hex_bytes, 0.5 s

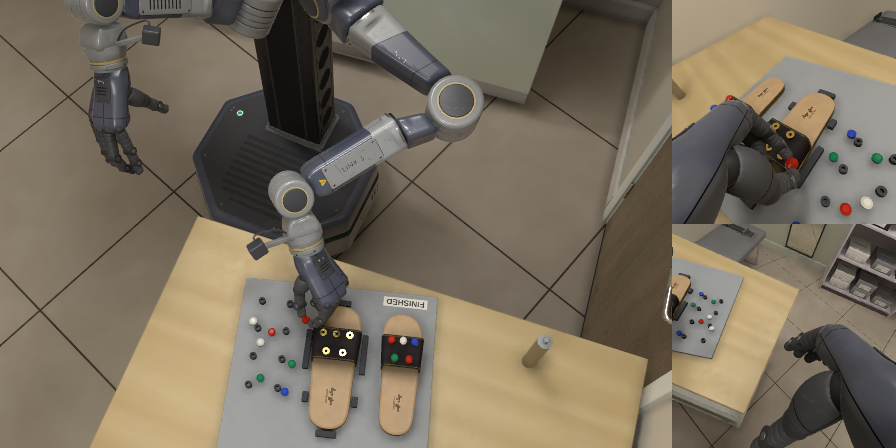R -336 1095 666, 34 94 -3, -33 8 -94, 96, tips 15 -12 123, 21 106 124, 4 106 125, -13 107 122, -28 104 102. L -75 1284 411, -27 91 -32, -75 1 66, 3, tips 15 -33 124, 16 -58 125, 6 -44 65, -10 -42 58, -22 -41 53. Camera 1382, -2 91 42, 100 2 0

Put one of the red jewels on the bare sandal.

80080080080080080000080080080080080080080080080080080080080080080085C6148207B0C1B836FFF8067EE7FF800800800800800800800800800800800800
